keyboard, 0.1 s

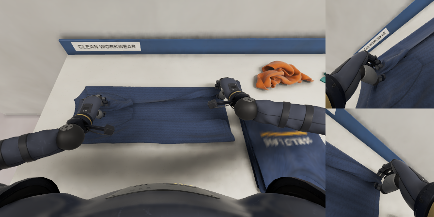R 253 553 406, 0 92 38, 0 -38 92, 22, tips 15 28 124, 21 66 125, 4 66 125, -12 66 122, -28 68 109. L -246 547 312, 0 92 39, 0 39 -92, 22, tips 15 -28 125, 21 -65 125, 4 -65 125, -12 -66 121, -28 -68 109. Base. Head 0 60. Camera 1387, 0 87 50, 100 0 0

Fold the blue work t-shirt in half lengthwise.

R> k2 z7 thumb 0 2 0 index 0 -2 0 middle 0 -1 0 ring 0 -1 0 little 0 -1 0 L> k2 z6 thumb 0 -2 0 index 0 1 0 middle 0 1 0 ring 0 1 0 little 0 1 0
